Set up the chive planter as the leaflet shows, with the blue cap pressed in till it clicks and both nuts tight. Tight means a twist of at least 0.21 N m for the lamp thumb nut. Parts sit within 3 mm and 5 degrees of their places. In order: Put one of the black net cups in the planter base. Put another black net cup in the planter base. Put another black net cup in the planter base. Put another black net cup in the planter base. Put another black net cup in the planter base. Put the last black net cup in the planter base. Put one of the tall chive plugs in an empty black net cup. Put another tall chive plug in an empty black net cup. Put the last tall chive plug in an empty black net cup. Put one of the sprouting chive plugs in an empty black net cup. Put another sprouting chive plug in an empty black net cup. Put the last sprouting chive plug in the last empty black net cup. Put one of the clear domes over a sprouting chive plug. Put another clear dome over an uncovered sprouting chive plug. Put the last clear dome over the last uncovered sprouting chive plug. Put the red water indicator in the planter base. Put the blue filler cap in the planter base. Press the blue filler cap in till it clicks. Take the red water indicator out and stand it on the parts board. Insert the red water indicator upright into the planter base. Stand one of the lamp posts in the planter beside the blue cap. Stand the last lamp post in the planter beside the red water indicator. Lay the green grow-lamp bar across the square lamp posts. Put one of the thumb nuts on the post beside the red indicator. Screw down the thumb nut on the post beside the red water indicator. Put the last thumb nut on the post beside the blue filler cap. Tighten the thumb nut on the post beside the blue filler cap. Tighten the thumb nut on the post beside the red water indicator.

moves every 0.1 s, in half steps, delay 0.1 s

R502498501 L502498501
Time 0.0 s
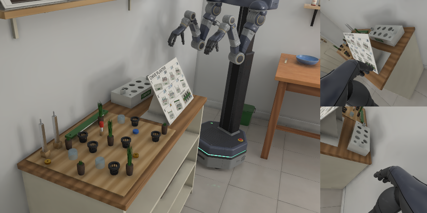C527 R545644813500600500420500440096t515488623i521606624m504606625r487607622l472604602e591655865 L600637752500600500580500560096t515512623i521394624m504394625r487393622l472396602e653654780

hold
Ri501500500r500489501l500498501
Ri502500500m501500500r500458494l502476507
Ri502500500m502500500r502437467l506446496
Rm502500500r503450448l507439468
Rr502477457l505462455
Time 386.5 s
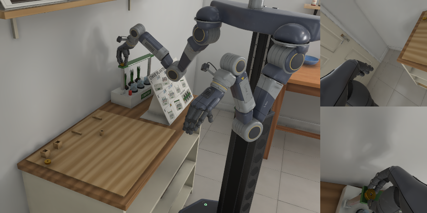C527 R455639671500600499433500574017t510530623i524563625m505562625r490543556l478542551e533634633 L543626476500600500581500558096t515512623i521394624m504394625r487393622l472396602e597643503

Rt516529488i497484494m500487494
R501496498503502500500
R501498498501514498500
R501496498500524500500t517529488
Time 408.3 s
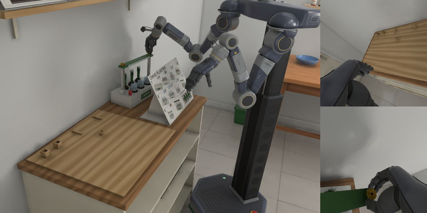C527 R493639735499600499479500598020t515529624i524565625m506564625r490543556l478542551e566629712 L554626563500600500593500536096t515512623i521394624m504394625r487393622l472396602e613643576

R503496497501558498500
R503496497501520498500
hold
hold
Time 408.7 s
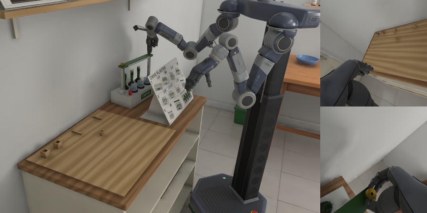C527 R493638735500600500505500600020t515529624i524565625m506564625r490543556l478542551e560626710 L554626563500600500593500536096t515512623i521394624m504394625r487393622l472396602e613643576

Rt500512497m500496499
Rt500509497i499495498m500497499
R501494498t500503499i500498499m500499499
R503490499500490500500t501499500i500501500m500501500e503496510
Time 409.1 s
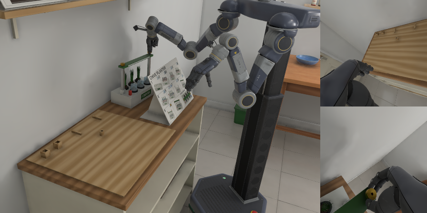C527 R493638735500600500504500600021t515529624i524565625m506565625r490543556l478542551e560626710 L554627563500600500593500536096t515512623i521394624m504394625r487393622l472396602e613643576

R504492500500454500500t501498500i500502500m500502500e529512519
R504496500500418500500t501497500i500503500m500503500e556528521
R505498498499402502500t500497500i500503500m500503500
R505496498499398502500i500502500
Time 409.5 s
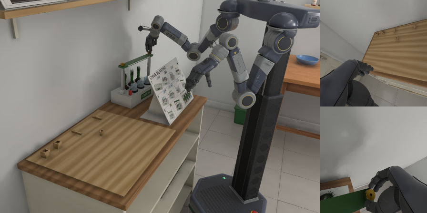C527 R493637735500600500453500588027t516526624i524568625m506568625r490543556l478542551e570631714 L554626563500600500593500536096t515512623i521394624m504394625r487393622l472396602e613643576

R503498499500398500500t500498500r500499502l500499501e554514522
R501498498500398500500m500501500r500498506l500499503
R501498498499398502500t500499500r500499504l500499503
R503498499497398501500i499501500r500498506l501499506
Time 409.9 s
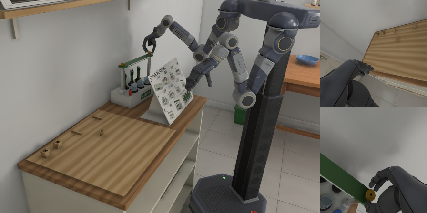C527 R493638735501600501405501530030t515524624i524569625m506569625r490542560l478541553e579632719 L554626563500600500593500536096t515512623i521394624m504394625r487393622l472396602e613643576

R504498500497398501500r500499505l500500504
R504498501499398502500
R502496501499398502500l500500502e475446544
R503496499498398499500r500500501
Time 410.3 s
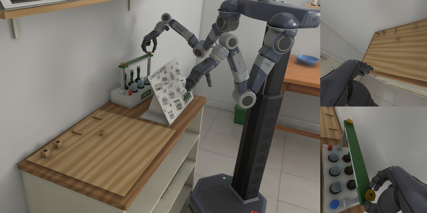C527 R493638735500600501411501454031t515524624i523570625m506569625r490541565l478540558e577623728 L554626564500600500593500536096t515512623i521394624m504394625r487393622l472396602e613643576

R504498500498398499500
R503498497499398502500l501499501
R503496497499398502500
R503496499500404500500
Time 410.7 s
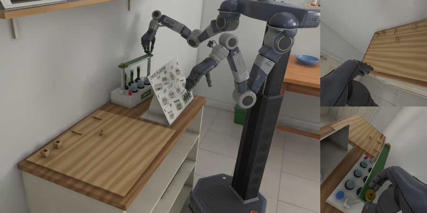C527 R493638735500600500470500405031t515524624i523570625m506569625r490540566l479539559e564607732 L554626564500600500593500536096t515512623i521394624m504394625r487393622l472396602e613643576

R503496499500442500500
R503496497500482500500
hold
hold
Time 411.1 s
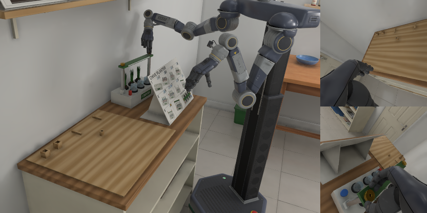C527 R493637735500600500496500400031t515524624i523570625m506569625r490540566l479539560e557600731 L554627563500600500593500536096t515512623i521394624m504394625r487393622l472396602e613643576

hold
hold
R503502499t500504500i500497500m500496500
R503502499
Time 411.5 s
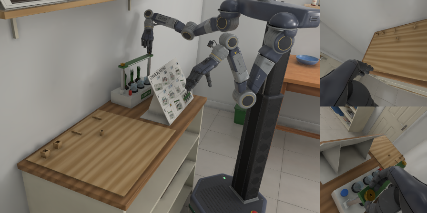C527 R493637735500600500495500400029t515525624i523569625m506569625r490540566l479539560e557600731 L554627563500600500593500536096t515512623i521394624m504394625r487393622l472396602e613643576

R503502499500502500500i500497500m500495500
R503502499500508500500t499503500i500497500
R504500500499526502500i500497500
R504498500500548500500t500505499i500499500m500498499
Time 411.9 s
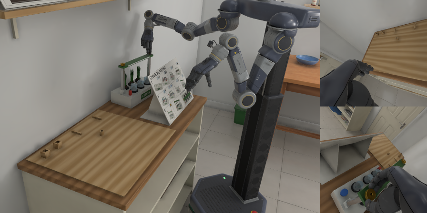C527 R492638735500600500486500401023t514528624i523566625m506565625r490540566l479539560e560603732 L554626563500600500593500536096t515512623i521394624m504394625r487393622l472396602e613643576

R504500500500576500500t502514496i499496499m499493497r500500498l500500498e560564505
R503500499502598501500t504522492i499491497m499489495r500500497
R503498497500606500500t504522493i499490497l501500497
R503498497499608502500t504523492i499488496m500488495r500500497
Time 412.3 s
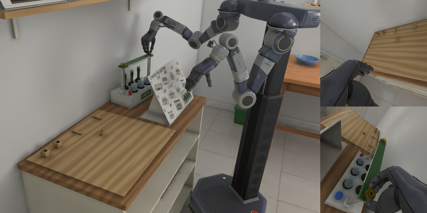C527 R493638735501600501426501432019t515531623i524565625m506563624r490540563l479539557e574619730 L554626564500600500593500536096t515512623i521394624m504394625r487393622l472396602e613643576

R503498497499608502500r500500497l501501497
R503498497500608500500t503521493m500489496
R501498496500608500500t503520493i498489497r500500497l500500498e515536465
R501498498500608500500t503518494i498491497m499491497l500500498
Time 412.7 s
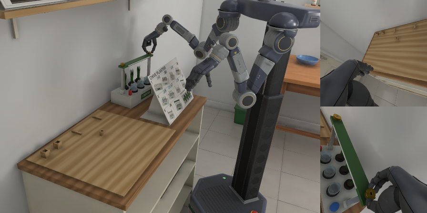C527 R493638735500600500400500509018t515531624i524565625m507563625r490540560l479540554e581631722 L554626563500600500593500536096t515512623i521394624m504394625r487393622l472396602e613643576

R501498498500608500500t503516495i498492498m499492497r500501497l500500498
R501498498501608498500t502515495l500501498
R501498498501608498500t502514496i499493498m500493498e448488480
R501498498501610498500t502513496m500494498r499501499l500501499
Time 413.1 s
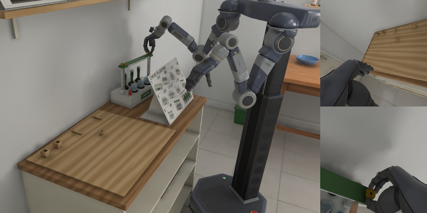C527 R493638735500600499439501579019t516530624i523565625m506563625r491541557l479541552e574632715 L554626563500600500593500536096t515512623i521394624m504394625r487393622l472396602e613643576

R503498499501610498500r499501499l500501499
R503498497501602498500t501512497e427462479
R503496497503562499500r500501499
R503496497501522498500
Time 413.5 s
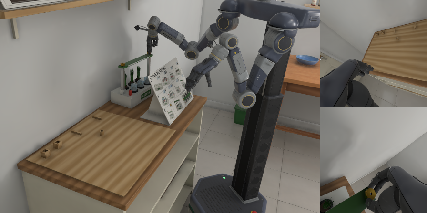C527 R492638735499600500503500600019t515530624i523565625m506563625r490542556l478541551e561626711 L554627563500600500593500536096t515512623i521394624m504394625r487393622l472396602e613643576

hold
R505496498501500498500
hold
Rt502512497i499494499
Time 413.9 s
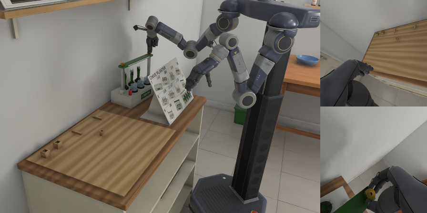C527 R493638735500600500505500600019t515530624i523565625m506563625r490542556l478542551e560625711 L554626564500600500593500536096t515512623i521394624m504394625r487393622l472396602e613643576

Rt501509498i499495499m500496499
R503494499500498500500t500503499i500498499m500499499
R503492499500490500500t500499500i500501500m500501500
R503494499500454500500t500498500i500502500m500502500
R504496500500418500500t500497500i500503500m500503500
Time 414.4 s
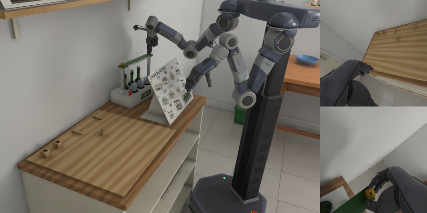C527 R492638735500600500496500600022t515528624i523567625m506564625r490542556l478542551e563627712 L554627563500600500593500536096t515512623i521394624m504394625r487393622l472396602e613643576

R504498500499402502500t500497500i500503500m500503500e566530523
R504498500499398502500i500502500
R503498499500398500500t500498500i500499500m500503500r500500503l500500502
R501498498500398500500i500499500r500499504l500499503e544504525
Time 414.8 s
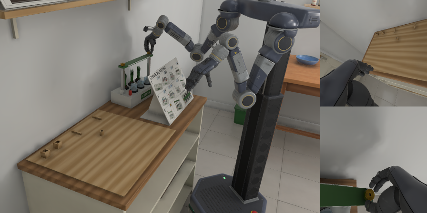C527 R493637735501600500430501571028t515525624i523569625m506567625r490542556l478542551e576632717 L554626564500600500593500536096t515512623i521394624m504394625r487393622l472396602e613643576

R503500499499398502500i501500500r500497504l501497504
R503498499497398501500i500501500r500498505l501498505
R503498499497398501500r500499505l500500503
R504498500499398502500l500500503
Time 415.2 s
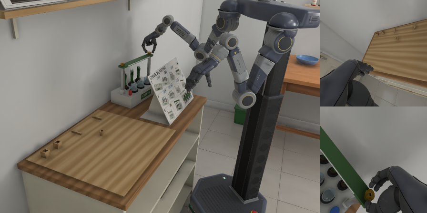C527 R492638735501600501400501501030t515524624i524569625m506569625r490540562l479539556e580628724 L554626563500600500593500536096t515512623i521394624m504394625r487393622l472396602e613643576

R504498500497398501500r500500502
R503498499498398499500r500500502l500500502
R501496498500398500500
R503496499499398502500
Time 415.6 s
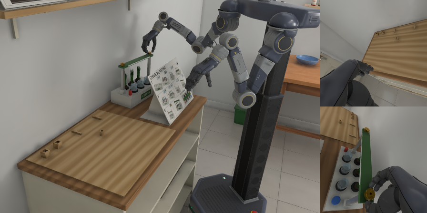C527 R493638735501600501429501430030t515524624i523569625m506569625r490540566l478539559e571616731 L554626564500600500593500536096t515512623i521394624m504394625r487393622l472396602e613643576

R503498499499398502500
R503498497500406500500
R505496498500442500500
hold
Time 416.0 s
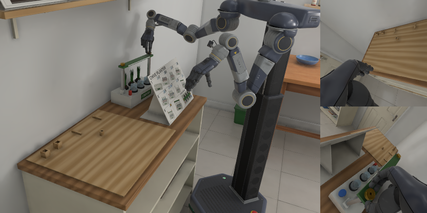C527 R492637735500600500492500400030t515524624i523569625m506569625r490540566l478540559e558600731 L554626563500600500593500536096t515512623i521394624m504394625r487393622l472396602e613643576

R504498500500498500500
hold
hold
R503500499t500503500i500497500m500496500
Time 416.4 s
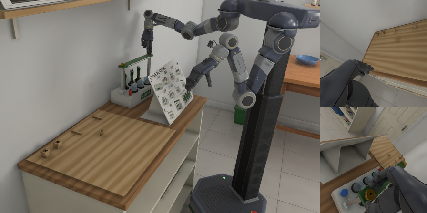C527 R493637735500600500496500400030t515524624i523569625m506569625r490540566l478540559e557600731 L554626564500600500593500536096t515512623i521394624m504394625r487393622l472396602e613643576

R501502496500502500500t500504500i500496500m500495500
R502502494t500504500i500496500m500495500
R504502495502506501500t500501500i500499500m501500500e509504505
R503500497502526501500t501512497i500495499m500495498r500500499l501500499
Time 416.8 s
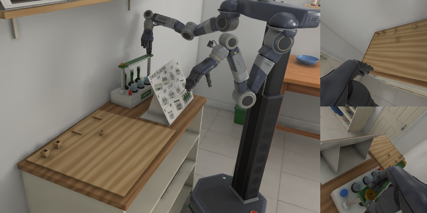C527 R492638735500600500494500400023t515527624i523566625m506565625r490540566l478540559e558601732 L554627563500600500593500536096t515512623i521394624m504394625r487393622l472396602e613643576

R504500500500550500500t502522493i499490497m500490496r500500497l501500497
R504500500499576502500t502517495i499493498m499492497
R503498499500596500500t502516495i499492498r500500497
R503498497500606500500t503517495i498491498m499492497r500500497l500500498
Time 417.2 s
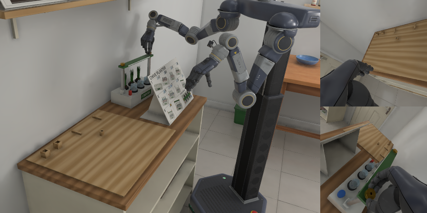C527 R492638735500600501451501413019t515530624i524565625m506563625r490540563l479540557e570614732 L554626564500600500593500536096t515512623i521394624m504394625r487393622l472396602e613643576

R503498497499610502500t503520494i498489497m500490496l501500498
R503498497499610502500t503521493i498488496r500500497l501501498e549560467
R501498496500608500500i499489497r500500497l500501498
R501498496500608500500t503518494i499490497m500492497l500500498
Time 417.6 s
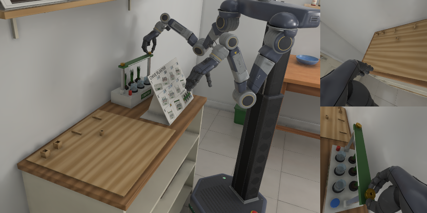C527 R493638735500600500402500478019t515530624i523564625m506563625r490540560l479540554e581628724 L554626563500600500593500536096t515512623i521394624m504394625r487393622l472396602e613643576

R501498496500608500500t503516496i499492498m500493498r500501497l500500498
R501498496500608500500t503514496l500501498
R501498496501608498500t502513497i499493498m500494498e461500479
R501500496501608498500t502511497i499494498m500495498r499501499
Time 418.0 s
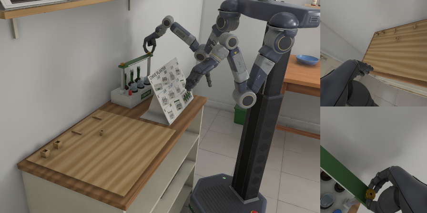C527 R493638735500600499418500557020t515529624i524564625m506563625r490541557l479541552e577632717 L554626563500600500593500536096t515512623i521394624m504394625r487393622l472396602e613643576

R501498498501608498500t502510498i499495499r499502499
R501498498501610498500t502509498i499496499m500496499
R501498498501602496500t502508498m500497499e424460480
R501498496501562496500t502508498r500501500
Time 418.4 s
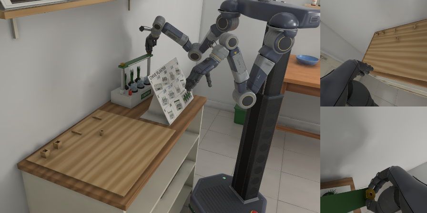C527 R492638735499600499486501599020t514529624i524565625m507563625r490542556l478541551e562626712 L554626563500600500593500536096t515512623i521394624m504394625r487393622l472396602e613643576

R503498497501522498500t502507498i500497499
hold
Rt502508499i499495499
Rt501507499i499496499
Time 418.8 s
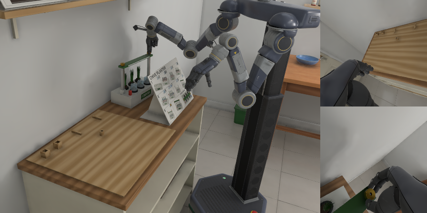C527 R492638735499600499504501600021t515529624i524565625m507563625r490543556l478541551e560625712 L554626564500600500593500536096t515512623i521394624m504394625r487393622l472396602e613643576

R503496499t500502500i500499500m500499500
R503494499500490500500t500499500i500501500m500501500
R503494499500454500500t500498500i500502500m500502500
R503496499500418500500t500497500i500503500m500503500
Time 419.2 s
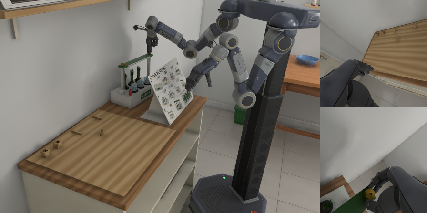C527 R492638735500600499496501600023t515528625i524566626m507565626r490543556l478541551e563627713 L554627563500600500593500536096t515512623i521394624m504394625r487393622l472396602e613643576

R505496498500402500500t500496500i500503500m500504500e566528525
R505496498500398500500t500498500
R503498499499398502500
R501498498499398502500m500502500r500498504l500499503e547504522
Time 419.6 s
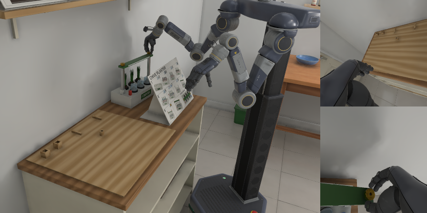C527 R493638735501600500429501571030t515524625i524569626m507569626r490543556l478541551e576632718 L554626563500600500593500536096t515512623i521394624m504394625r487393622l472396602e612643576

R503498499499398502500r500499504
R504498501499398502500t500499500r500499503l501497504
R504500501499398502500r500499506l501499505
R502498501499398502500r500499505
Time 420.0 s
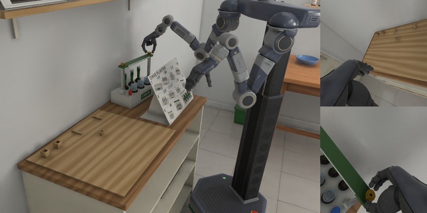C527 R492638735501600501400501501031t515524625i524570626m507570626r490541560l479539555e581628724 L554626563500600500593500536096t515512623i521394624m504394625r487393622l472396602e613643576

R503498499498398499500r500499504
R503496499498398499500r500500502l500500502
R503496499499398502500
R503498499499398502500
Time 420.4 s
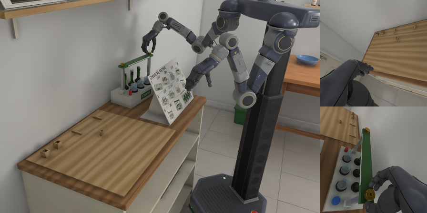C527 R492638735501600500429501430031t515524625i524570626m507570626r490540566l479539559e572616731 L554626564500600500593500536096t515512623i521394624m504394625r487393622l472396602e613643576

R503498497500398500500
R503496497500406500500
R503496499500442500500
hold
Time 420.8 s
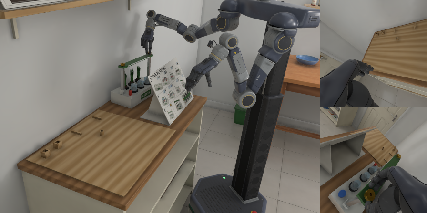C527 R492638735500600500492500400031t515524625i524570626m507570626r490540566l479539560e557600731 L554627563500600500593500536096t515512623i521394624m504394625r487393622l472396602e613643576

R506498500
hold
hold
hold
